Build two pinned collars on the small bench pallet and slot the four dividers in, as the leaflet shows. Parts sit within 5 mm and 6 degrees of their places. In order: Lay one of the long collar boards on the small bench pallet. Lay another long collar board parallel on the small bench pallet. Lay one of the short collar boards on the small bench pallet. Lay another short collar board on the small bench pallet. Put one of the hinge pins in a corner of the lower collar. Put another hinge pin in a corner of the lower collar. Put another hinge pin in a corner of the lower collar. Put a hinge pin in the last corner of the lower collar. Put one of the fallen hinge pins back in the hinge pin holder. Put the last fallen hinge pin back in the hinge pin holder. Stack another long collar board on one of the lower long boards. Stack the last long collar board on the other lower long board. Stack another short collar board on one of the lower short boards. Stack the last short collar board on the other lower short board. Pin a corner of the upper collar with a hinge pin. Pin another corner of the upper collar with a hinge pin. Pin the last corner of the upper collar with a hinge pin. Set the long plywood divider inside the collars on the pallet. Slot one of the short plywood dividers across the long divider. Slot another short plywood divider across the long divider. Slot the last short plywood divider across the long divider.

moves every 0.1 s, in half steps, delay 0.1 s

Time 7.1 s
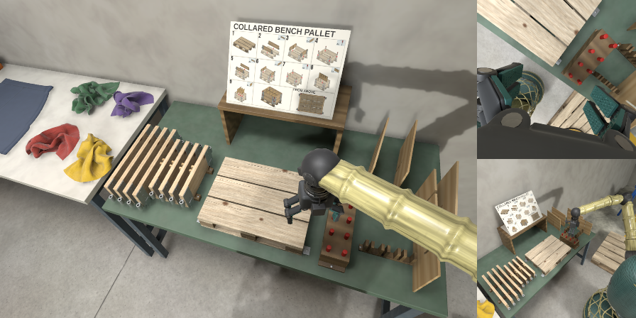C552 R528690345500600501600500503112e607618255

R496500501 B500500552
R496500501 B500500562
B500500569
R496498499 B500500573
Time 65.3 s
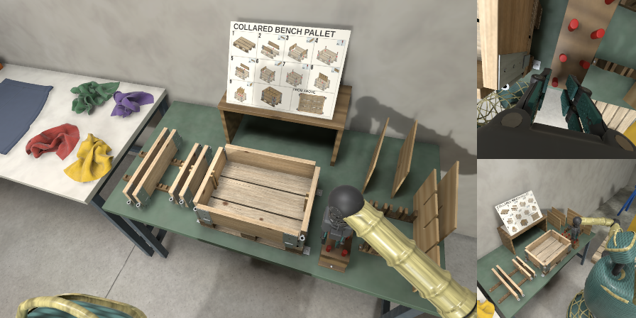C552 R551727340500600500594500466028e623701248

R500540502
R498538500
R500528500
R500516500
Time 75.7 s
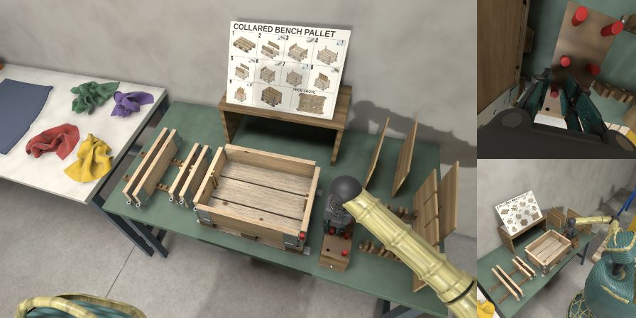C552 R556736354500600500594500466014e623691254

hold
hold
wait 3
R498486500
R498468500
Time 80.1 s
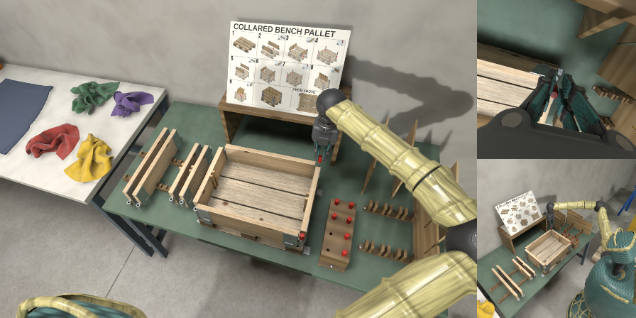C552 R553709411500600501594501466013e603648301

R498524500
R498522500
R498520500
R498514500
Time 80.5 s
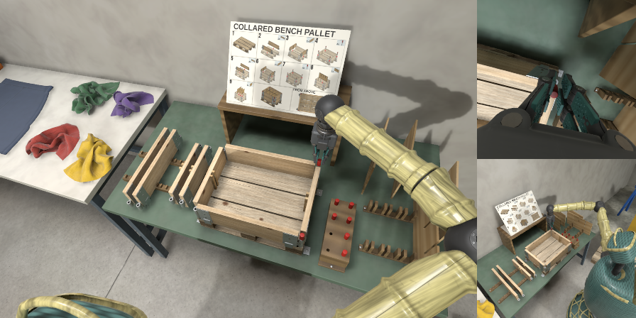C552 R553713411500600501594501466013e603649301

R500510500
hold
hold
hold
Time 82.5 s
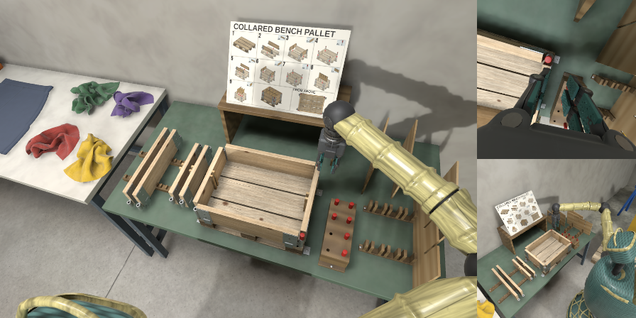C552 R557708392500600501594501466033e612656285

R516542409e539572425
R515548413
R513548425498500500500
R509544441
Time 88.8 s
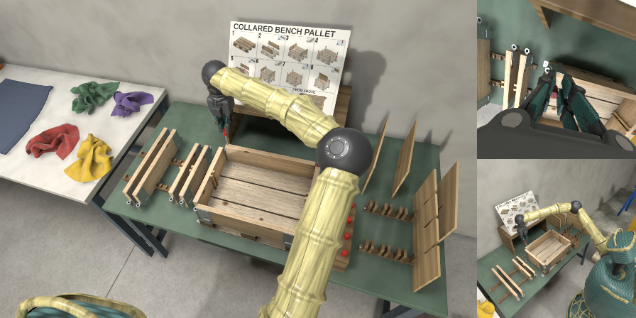C552 R468694440500600500594500466013e545628348

R502500500
hold
R502500498
hold
hold
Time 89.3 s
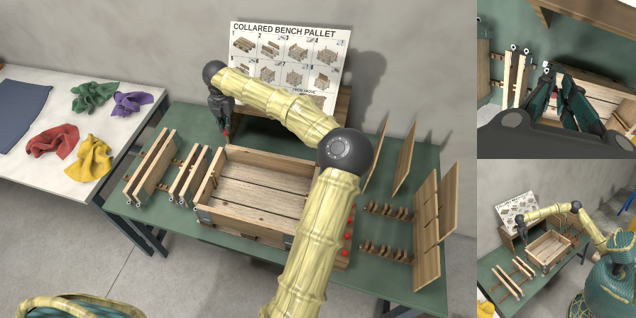C552 R469694440500600500594500466013e545628347

R487500505
R475504509
R468512513
R470518514
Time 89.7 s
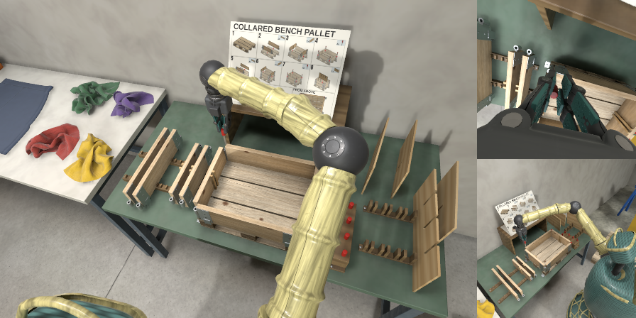C552 R465695442500600500594500466013e541628349

R480530508e486516517
R493536503500500500500e501520513
R500534498
R500526498
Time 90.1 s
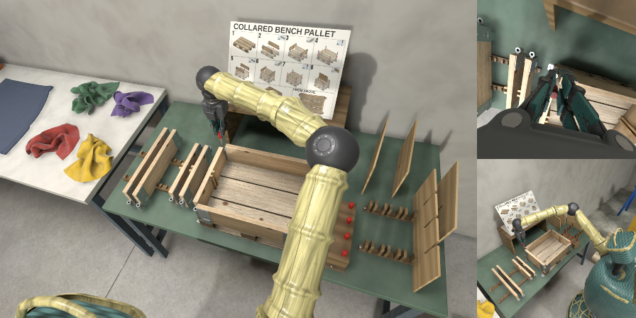C552 R462702443500600500594500466013e540632352

R498520500
R498518500
R500522498
R502526498
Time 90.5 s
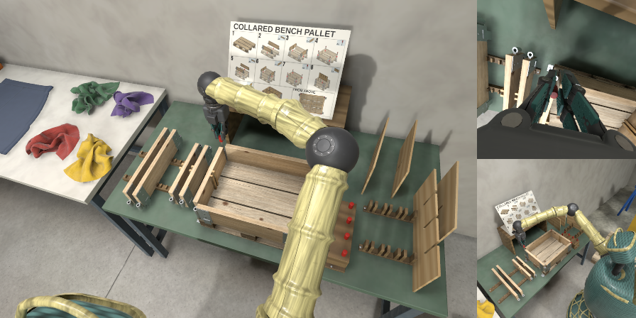C552 R462707443500600500594500466013e540633353

R502526500
R500526500e505516507
R500524500
R500522500
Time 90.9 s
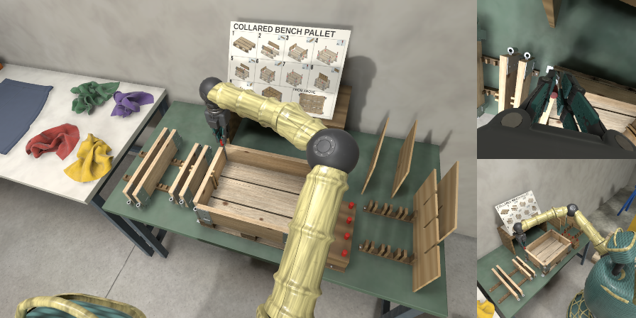C552 R463713443500600500594500466013e541636354

R500514500
R498508500
R498504500
hold
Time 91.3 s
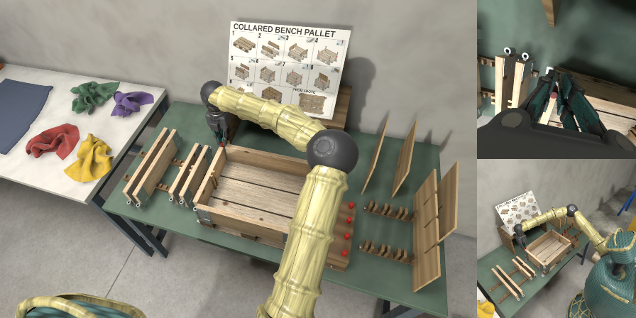C552 R463715443500600500594500466013e541636354

hold
hold
R500498498500500500511
hold
hold
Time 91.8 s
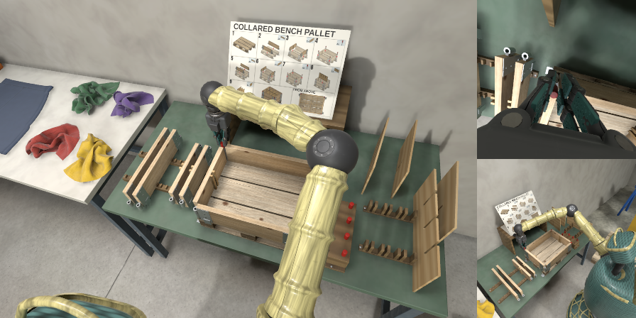C552 R463715443500600500594500466025e541636354

hold
hold
hold
R498488500
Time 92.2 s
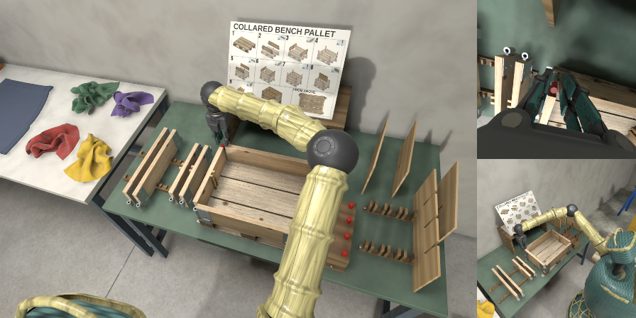C552 R463715443500600500594500466024e541636354

R500472500
R502450498e502486490
R510438492500500500508
R531450480
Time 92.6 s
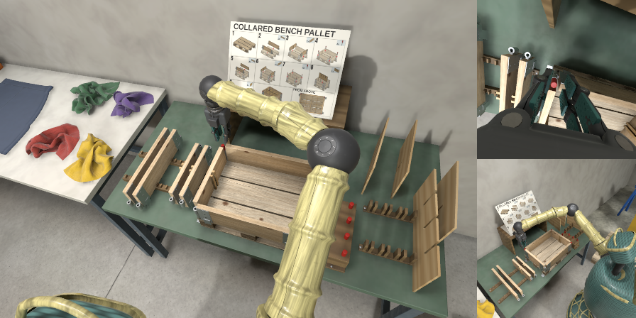C552 R464706442500600500594500466028e542633352

R552470469
R571492457e571496459
R585504449e585504451
R594510445e588506444
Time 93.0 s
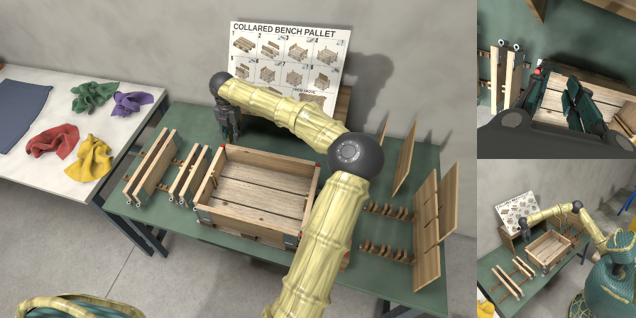C552 R478703434500600500594500466033e556631343

R593508443e585506441
R591508443e583510439
R590508444e580514438
R594508445e577516433
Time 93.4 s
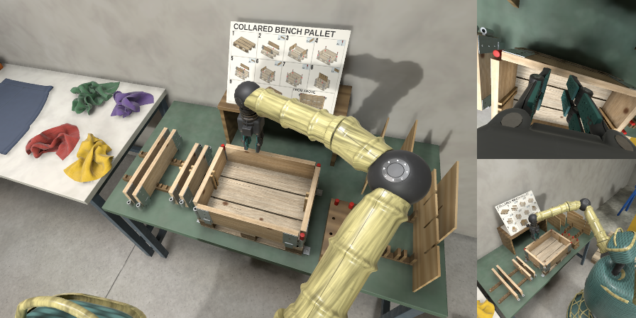C552 R501705420500600501594500466033e574633329

R594510445e575520431
R593508443e573524428
R593508443e570528427
R590508444e566530427
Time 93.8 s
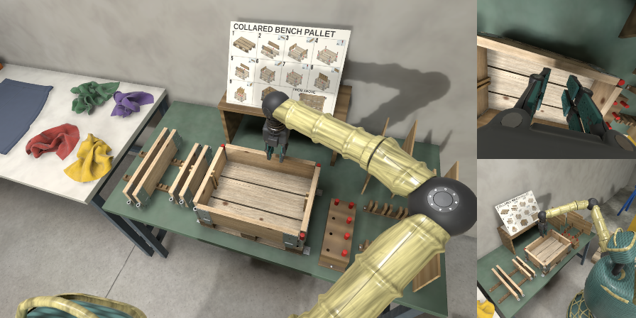C552 R518707410500600500594501466033e590638314

R590510446498500500500e564536426
R590510446e560540425
R592508445e556544422
R592508445e555548420
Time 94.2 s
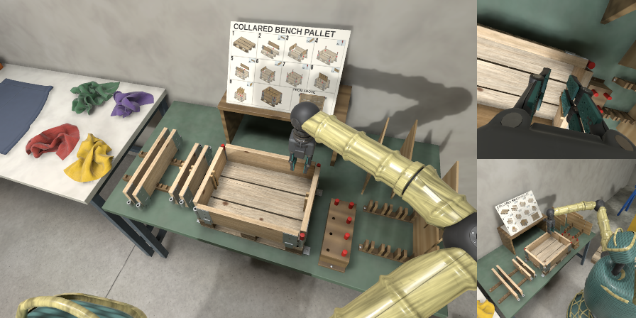C552 R538709398499600500594501466033e604647297

R592510445e551552421
R590516446e546558424
R586526447e541564429
R571540459e531560443
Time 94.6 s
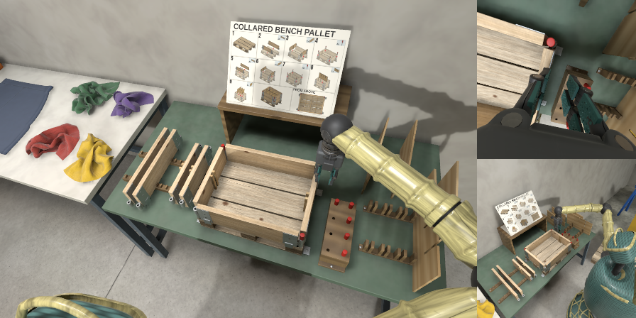C552 R558713387499600500594501466033e614660281

R552552469
R531548480
R519536488
R508522494
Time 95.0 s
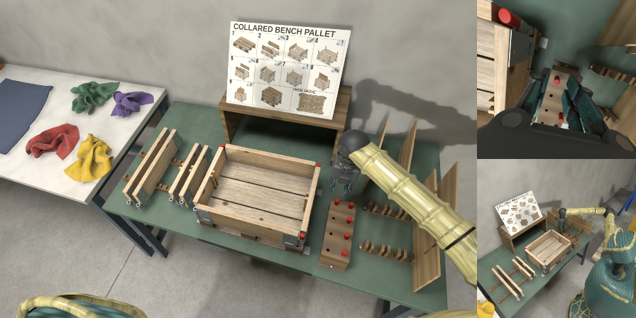C552 R566723382499600500594501466033e618669274

R502512498
hold
R498500500
R496500501
hold
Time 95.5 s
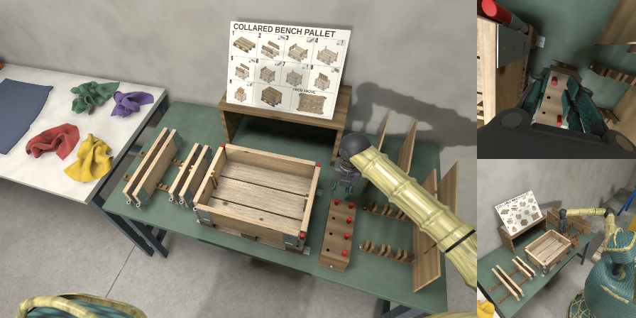C552 R567725382500600500594500466033e618669273

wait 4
R498498500
hold
R496498499
hold
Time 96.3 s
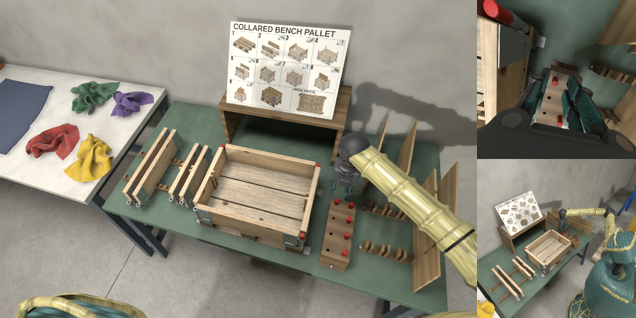C552 R566725382500600500594500466033e618669274

R498498500
hold
R500504500500500500495
R500514500
R500526500
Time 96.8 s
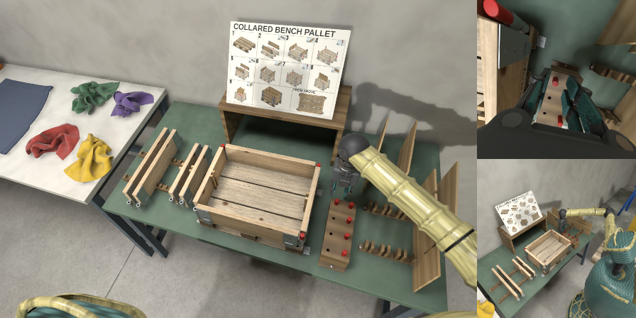C552 R566726382500600500594500466028e618669274

R500536502502500500500
R500538502
R500532500
R498522498
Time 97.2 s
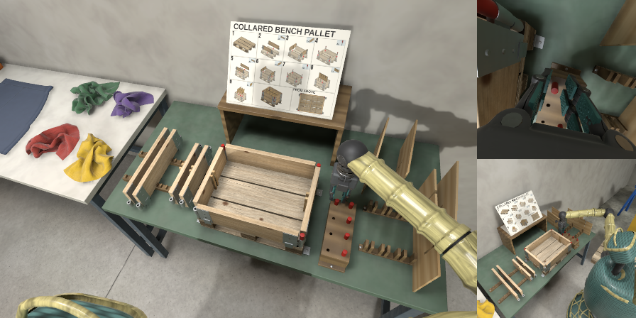C552 R566734382499600500594501466028e618671274

R498512500
hold
hold
R498498500500500500472
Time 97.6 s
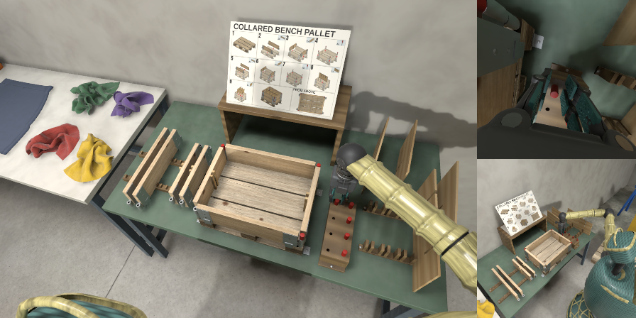C552 R566736382499600500594501466027e619671274

hold
hold
hold
hold
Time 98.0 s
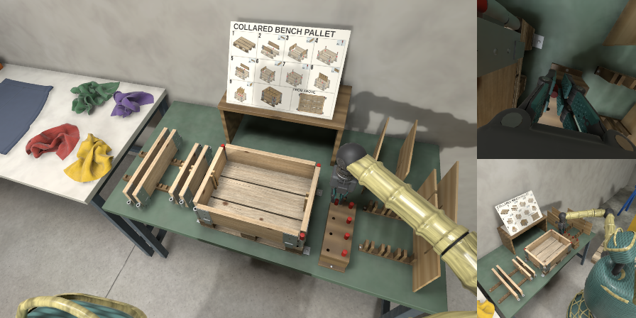C552 R566736382499600500594501466013e619671274

hold
R500488500
R500470500
R498444500
R496422499e498488500
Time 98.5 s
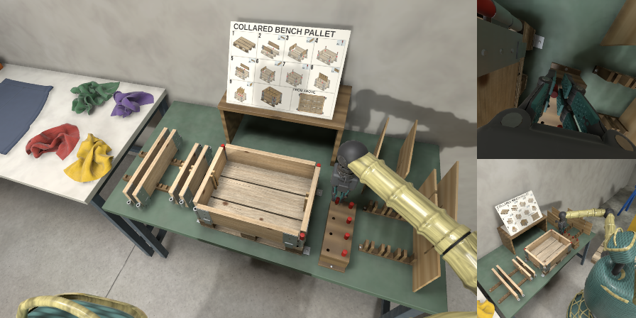C552 R566729382499600501594501466013e618670273

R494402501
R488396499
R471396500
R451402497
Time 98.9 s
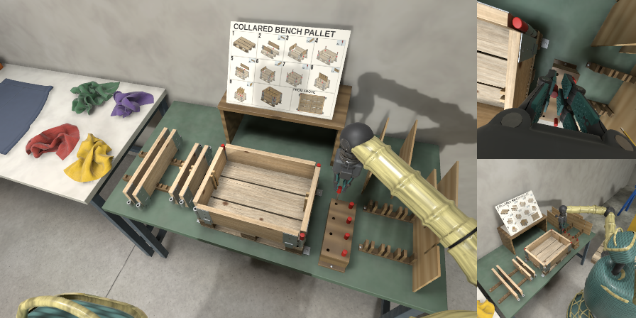C552 R563708382499600501594501466013e617663274

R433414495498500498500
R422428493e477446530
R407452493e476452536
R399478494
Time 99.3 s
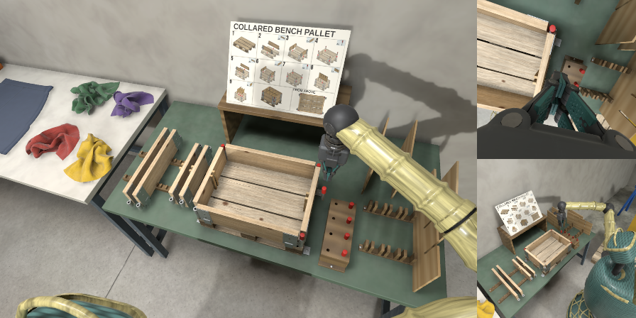C552 R547693381501600500594500466000e612652281

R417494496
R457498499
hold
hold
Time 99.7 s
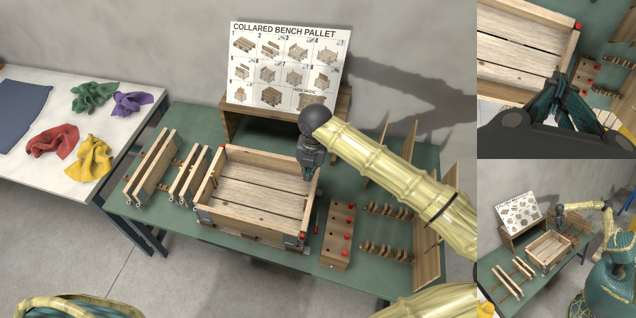C552 R536692380501600500594499466000e609646285

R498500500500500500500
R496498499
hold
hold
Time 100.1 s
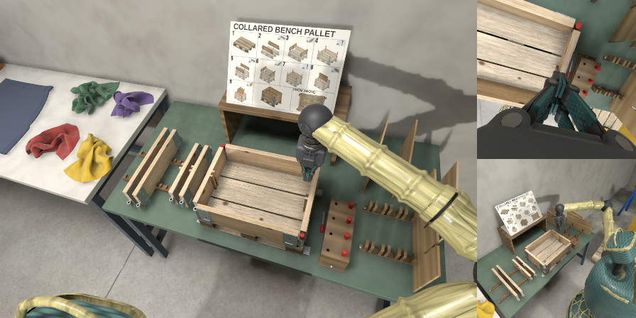C552 R536692380501600500594499466000e608646285

hold
B500500491
B500500475
R503498497 B500500458
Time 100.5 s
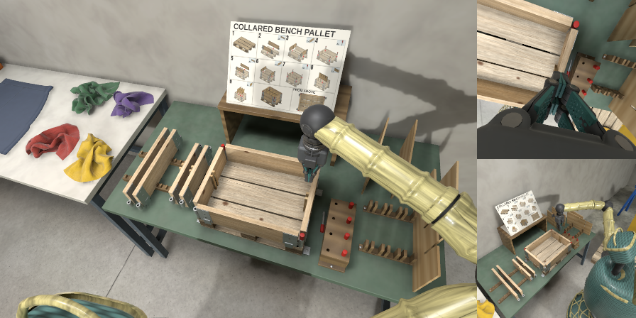C552 R541692377501600500593499463000e610646280

B500500447
B500500445
B500500452
B500500467
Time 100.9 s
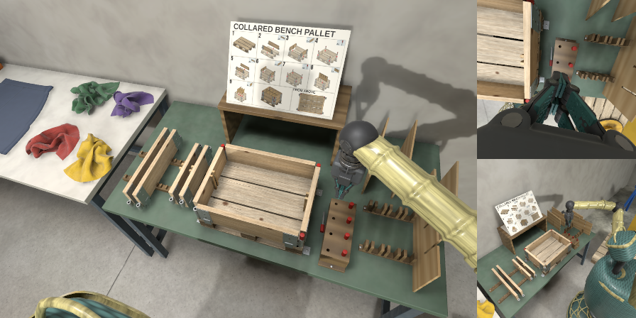C552 R563692359500600500586500449000e616646252

B500500485
R495500505
hold
hold
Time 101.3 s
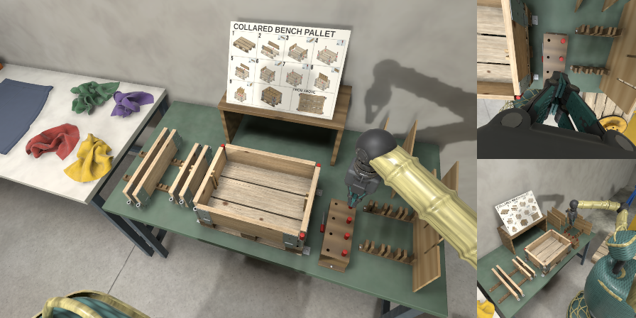C552 R565692356501600500585499447000e616646248

hold
hold
R498500502500500500532
R500502502500506500500
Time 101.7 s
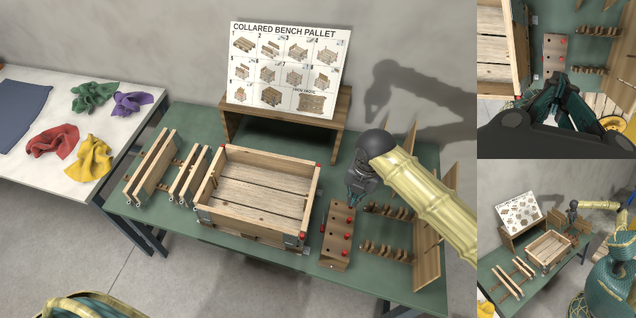C552 R565692356501600500584499447012e616646248

R503506503500512500500
R506514508500522500500
R510522512500532500500
R515532516500546500500
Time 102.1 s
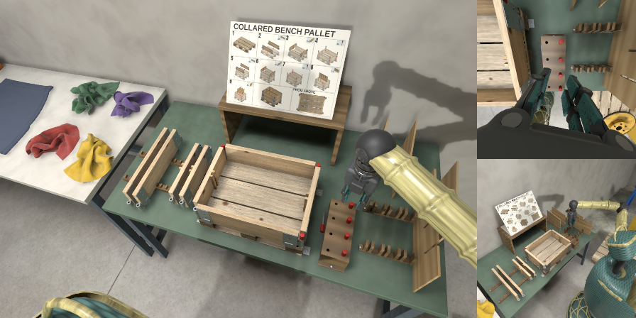C552 R567695358500600500575500434032e616646249

R520538521500558500500e503506507
R523544524500568498500e501506513
R525548526500572498500
R523550526502574500500
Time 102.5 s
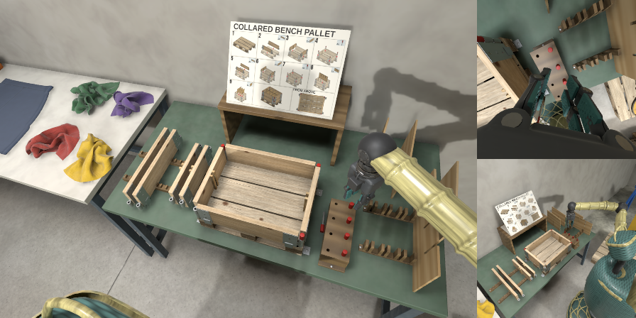C552 R572704363500600499536499407032e616646251

R523548526502572500500
R523544524500568498500e501506515
R520538521500560498500e501506515
R516534518502548500500
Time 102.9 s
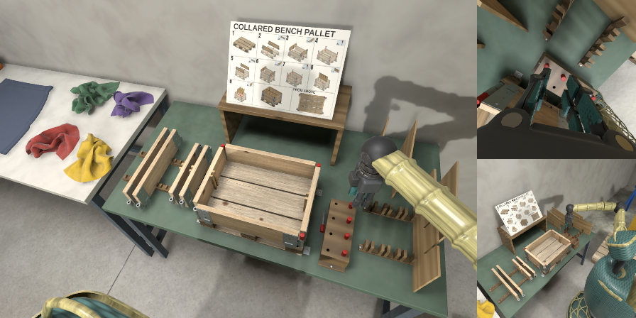C552 R577714368500600499487500401032e616647255

R515528516502538500500
R511526513500526500500
R510524512500516500500
R508524510
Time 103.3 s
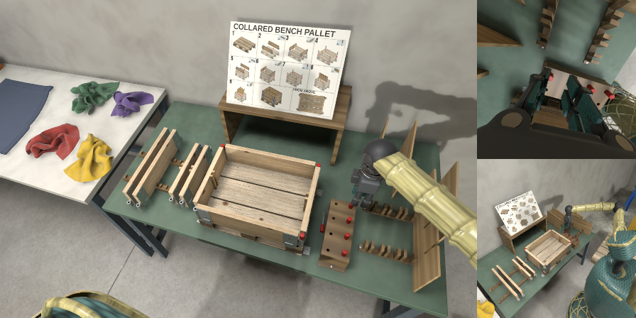C552 R580720371500600500466500406032e615646257

R507524506
R503518503500500498500
R500510502
R498502500
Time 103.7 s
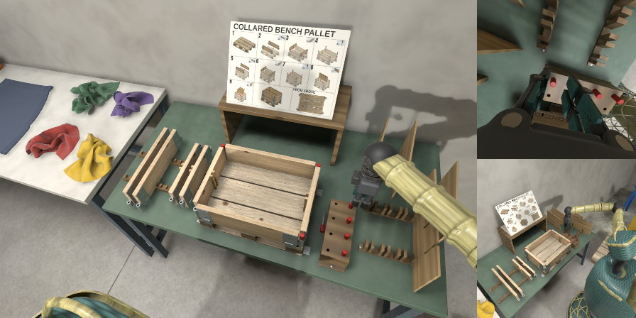C552 R581724372500600500465500406032e615647259

hold
hold
hold
R498510502500500500496
R497520503e503512505
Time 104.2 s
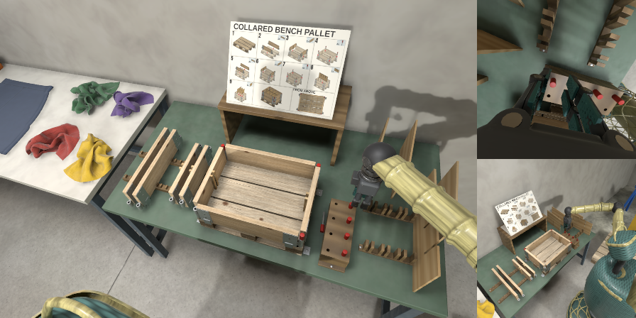C552 R581724372500600500465500406032e615647259

R499534504
R500540502502500502500
R498536502
R498528500
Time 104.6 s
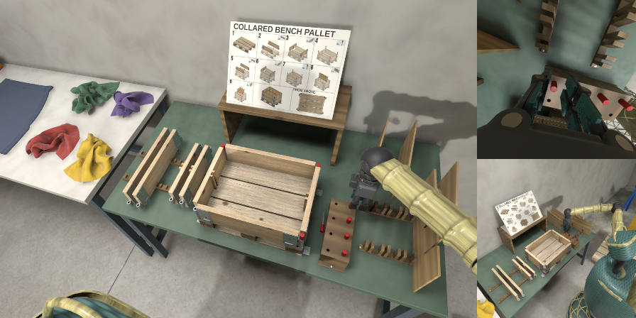C552 R581732373499600500465500406028e616650260

R498516500
R498508500
R500502500
hold
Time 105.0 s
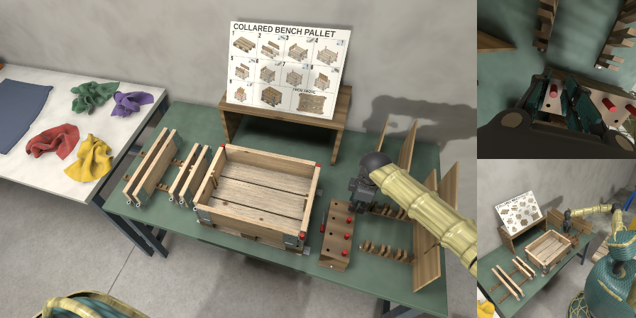C552 R581735373499600501465500406028e616650261

R498500500500500498472
hold
R498498500500500500500
hold
